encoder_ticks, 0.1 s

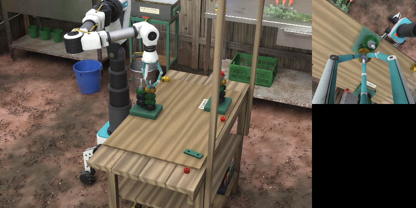R joints 81 85 -75 130 93 -95 -47, 412 -408 182, 0 0 -100, -4 100 0, 21, tips 0 -17 199, 15 9 199, -15 9 199. Torso joints 418. Base. Camera 1268 -2302 1290, -34 79 -51, 92 40 0
2971,3012,1194,3522,3103,968,1508,21,0,-17,199,15,9,199,-15,9,199,418,0,0,2048

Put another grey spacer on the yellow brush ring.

2971,3012,1194,3522,3103,968,1508,24,0,-18,199,16,10,199,-16,10,199,418,0,0,2048
